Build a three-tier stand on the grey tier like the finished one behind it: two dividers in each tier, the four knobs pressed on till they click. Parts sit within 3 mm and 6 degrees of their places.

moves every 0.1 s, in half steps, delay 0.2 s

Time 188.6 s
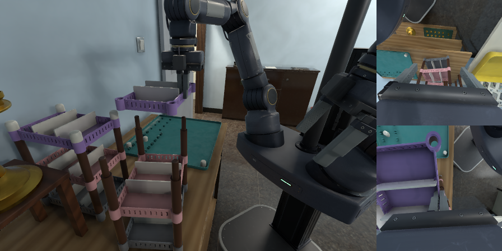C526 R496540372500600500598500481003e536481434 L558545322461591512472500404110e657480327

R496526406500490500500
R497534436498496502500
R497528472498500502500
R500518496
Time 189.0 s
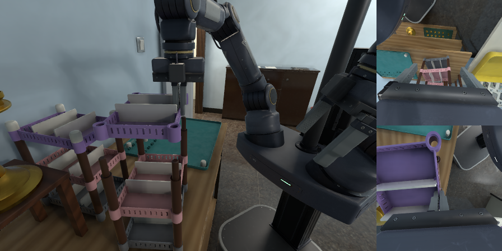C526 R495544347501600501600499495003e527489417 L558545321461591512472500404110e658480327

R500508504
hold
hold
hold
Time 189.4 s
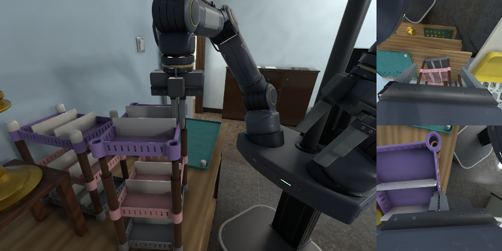C526 R494548345500600500600500494003e527489416 L558545322461591512472500404110e658480327

hold
hold
R500498504
hold
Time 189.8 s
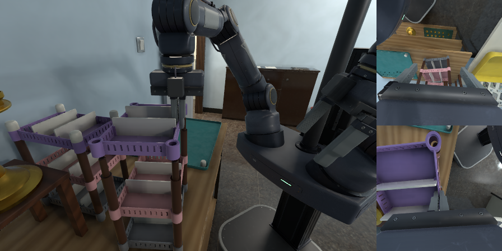C526 R494548345500600500600500494003e527489416 L558545322461591512472500404110e657480327

hold
R502496502500500502500
hold
R502498502
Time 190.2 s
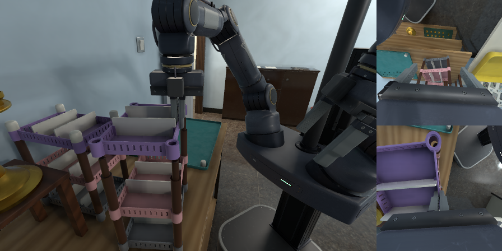C526 R494548345500600500600500494003e527489416 L558545322461591512472500404110e657480327

R502502502500498502500
R504506502
R504508502500498502500
R504508502
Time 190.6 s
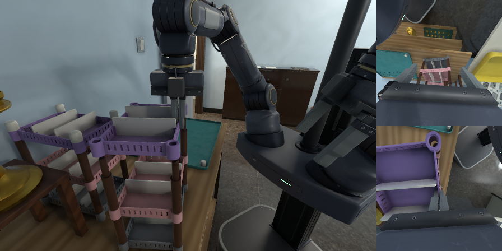C526 R494548345500600501600500495003e527489416 L558545322461591512472500404110e657480327

R502508502500500502500
R500510502
R500510502
R502508502
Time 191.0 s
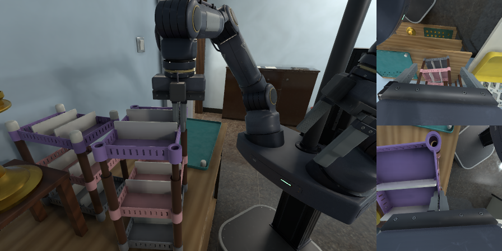C526 R495551345499600501600501496003e527489416 L558545322461591512472500404110e657480327

R502508502
R502508502
R500508502
R500508502
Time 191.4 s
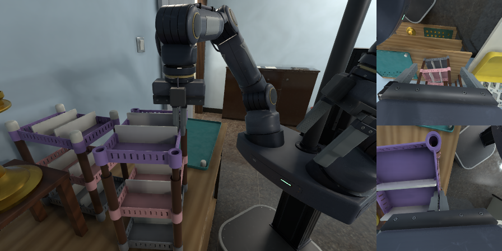C526 R495553345499600501600501496003e527489417 L558545322461591512472500404110e657480327

R502508502
R502508502
R500508500
R500508502
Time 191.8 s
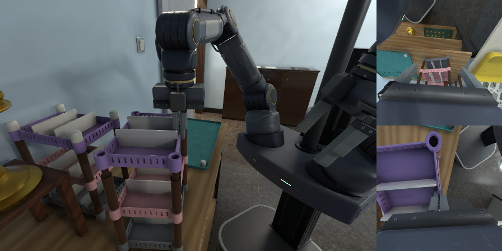C526 R495556345499600501600501496003e526490417 L558545322461591512472500404110e657480327

R502508502
R502508502
R502508502
R500508502
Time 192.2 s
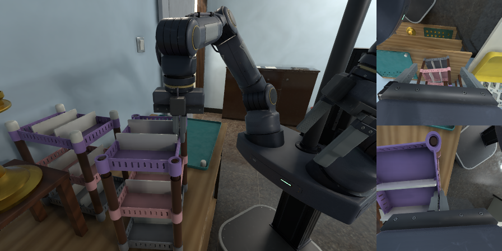C526 R495558345499600501600501496003e526490416 L558545322461591512472500404110e657480327

R500508502
R502510502
R502510502
hold
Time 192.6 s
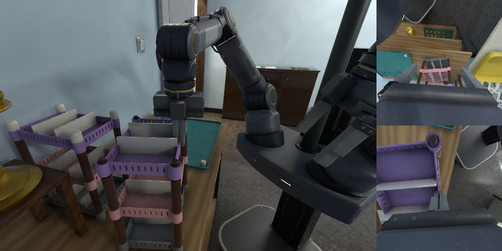C526 R495561345499600501600501496003e525490416 L558545322461591512472500404110e657480327

R500504502
hold
R500498502
hold
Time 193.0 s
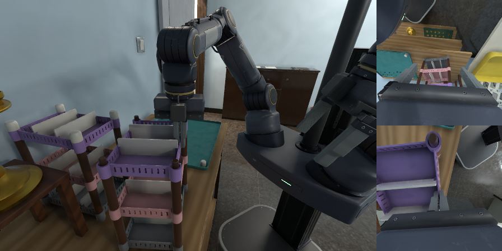C526 R495561345499600501600501496003e525490416 L558545322461591512472500404110e657480327

hold
hold
hold
hold
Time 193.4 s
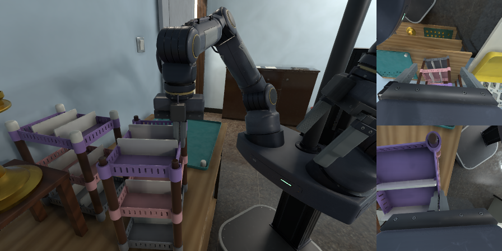C526 R495561345499600501600501496003e525491416 L558545322461591512472500404110e657480327

R500500502500500500514
hold
hold
hold
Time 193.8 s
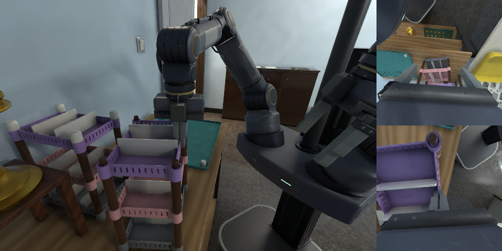C526 R495561345500600501600500496003e525491416 L558545322461591512472500404110e657480327

R502498500
hold
hold
R502482502
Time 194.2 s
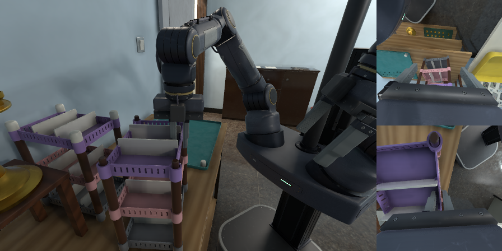C526 R495561345499600501600501496017e525491416 L558545322461591512472500404110e657480327

R502460502500500500528
R500430506500502500500
R497406512498506500500
R486414537496510502500
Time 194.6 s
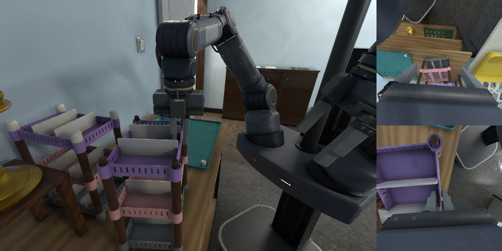C526 R495556345499600501600501495017e527489416 L558545322461591512472500404110e657480327

R473446565494512502500
R460486592492518500500
R453520606490524500500
R449540613488528503500
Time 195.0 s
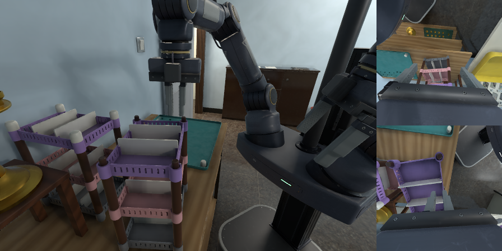C526 R490541355498600497599501487017e530485427 L558545321461591512472500404110e657480327

R449552613486532503500
R451558608486534505500
R451562606486538507500
R451566604486538509500
